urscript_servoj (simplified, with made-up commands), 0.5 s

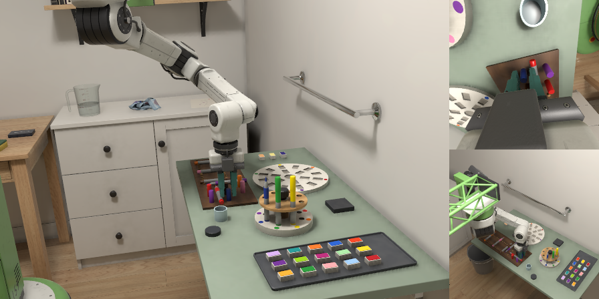R joints -59 71 123 116 -57 -71 27, 615 -15 797, 0 0 -100, -100 9 0, 23. Torso joints 488. Base. Camera 402 -1222 1334, 16 93 -32, 98 -19 -5
servoj([-1.0362, 1.2386, 2.1538, 2.0197, -0.9931, -1.2359, 0.4778])
rq_move(191)
set_torso([0.488])
set_base([0.000, 0.000, 0.0000])

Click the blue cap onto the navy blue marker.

rq_move(254)
